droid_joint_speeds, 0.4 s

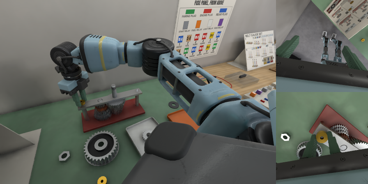R joints 124 36 -100 72 -81 88 -163, 609 -272 135, 1 0 -100, 31 -95 0, 27. L joints 5 144 43 95 141 -94 37, 425 261 398, 0 0 -100, 0 -100 0, 110. Torso joints 429. Base. Head -54 36. Camera 154 -70 494, 48 -65 -58, -81 -59 0

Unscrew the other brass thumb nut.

[0.00, -0.01, 0.00, -0.01, 0.00, 0.01, -0.01, 0.65, 0.00, 0.00, 0.00, 0.00, 0.00, 0.00, 0.00, 0.00, 0.000, 0.000, 0.000, 0.000, 0.00, 0.00]
